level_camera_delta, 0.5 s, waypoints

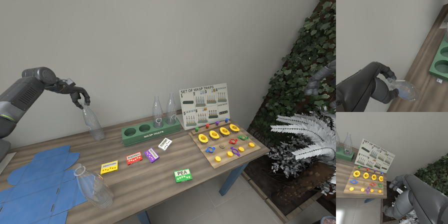R 440 163 295, 0 100 0, 9 0 100, 52, tips 15 13 124, 24 80 125, 7 80 125, -10 40 66, -21 39 59. L -466 358 552, 1 100 0, -14 0 -99, 23, tips 15 -27 124, 24 -64 126, 7 -65 125, -9 -40 58, -21 -40 52. Base. Head 0 36. Camera 645, 0 59 81, 100 0 0

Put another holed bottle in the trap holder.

R500500500500500500499t500500500i500500500m500500500r500500500l500500499 L579411504504474502485t501488497i499505499m499506498r499498498l500498499 B500500500 E501500
